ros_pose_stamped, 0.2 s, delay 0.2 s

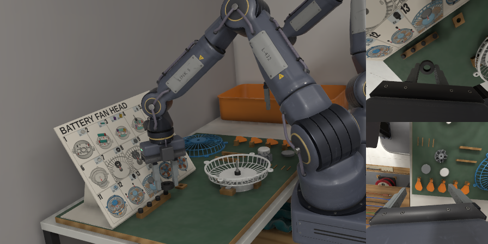R 351 -321 184, 0 0 -100, 98 20 0, 110. L 496 185 98, 1 0 -100, -59 -81 -1, 37. Base. Camera -223 1109 590, 55 -79 -27, -83 -54 -11
right_pose: {position: {x: 0.3508, y: -0.3211, z: 0.1838}, orientation: {x: -0.634, y: -0.773, z: 0.000, w: 0.001}}
right_gripper: {position: 0.1100}
left_pose: {position: {x: 0.4959, y: 0.1853, z: 0.0985}, orientation: {x: -0.951, y: 0.310, z: -0.003, w: 0.003}}
left_gripper: {position: 0.0370}
base: {forward: 0.0000, left: 0.0000, turn_left: 0.000}

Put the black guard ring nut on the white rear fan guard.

right_pose: {position: {x: 0.3508, y: -0.3211, z: 0.1839}, orientation: {x: -0.634, y: -0.773, z: -0.001, w: 0.000}}
left_pose: {position: {x: 0.4479, y: 0.0795, z: 0.1172}, orientation: {x: -0.956, y: 0.295, z: -0.004, w: 0.002}}
left_gripper: {position: 0.0345}
base: {forward: 0.0000, left: -0.0001, turn_left: 0.000}
